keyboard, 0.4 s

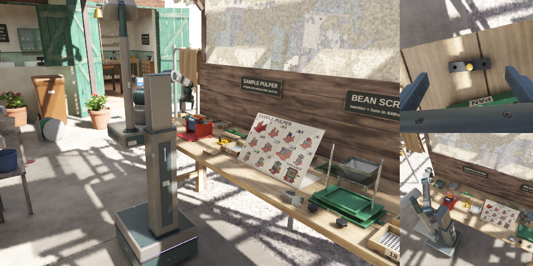R -120 563 2446, -10 98 19, 89 0 46, 105. Base. Camera 652, 0 31 95, 100 0 0

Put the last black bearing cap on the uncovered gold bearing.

> d2 f22 w2 q1
